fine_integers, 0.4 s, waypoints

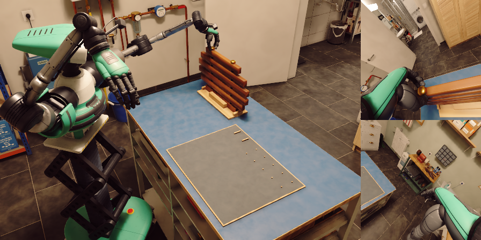R 430 -321 594, 0 0 -100, 88 -48 0, 96, tips 15 -12 123, 21 106 124, 4 106 125, -13 107 122, -28 104 102. L 481 672 317, 1 1 -100, -45 -90 -2, 24, tips 16 -28 124, 24 -66 125, 6 -68 125, -10 -41 57, -22 -41 52. Base. Camera 853 -1064 1096, -26 77 -58, 96 29 -5
43027,-32133,59397,-26997,-16006,2,9600,1497,-1204,12306,2110,10565,12424,396,10633,12532,-1253,10669,12163,-2814,10436,10222,48093,67157,31741,-30432,7154,-114,2396,1578,-2808,12399,2388,-6591,12503,629,-6819,12526,-994,-4077,5747,-2183,-4111,5194,0,0,0

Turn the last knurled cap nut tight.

43088,-32143,59375,-26993,-16005,4,9600,1492,-1200,12307,2112,10562,12425,393,10631,12533,-1256,10666,12164,-2816,10434,10224,48167,67219,31904,-31232,-1015,-128,538,1587,-3396,12286,2392,-6274,12506,629,-6376,12527,-990,-4060,6478,-2074,-3887,5921,3,-2,1
